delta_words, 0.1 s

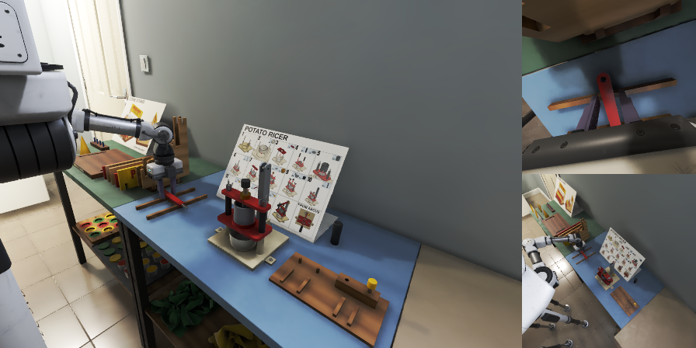R -317 430 801, 0 100 0, 67 0 74, 34. Base. Camera 456, 2 38 92, 100 -6 0

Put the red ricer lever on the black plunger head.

R right 0 close 34
